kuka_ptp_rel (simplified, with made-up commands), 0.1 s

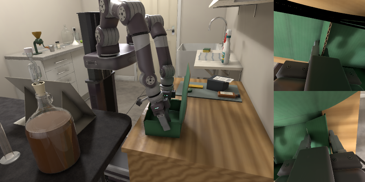R joints 33 32 58 77 111 14 -152, 424 -364 60, 37 3 -93, 16 -99 3, 55. L joints -48 75 4 76 0 26 57, 374 -156 15, 0 0 -100, 16 -99 0, 6. Torso joints 783. Base. Camera 578 -1034 519, -37 84 -40, 92 38 -5

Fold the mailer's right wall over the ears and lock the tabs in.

R: PTP_REL {A1 0.47, A2 -1.54, A3 6.35, A4 -5.57, A5 4.08, A6 1.44, A7 -4.57}
R: GRIP(54.8)
L: GRIP(4.2)
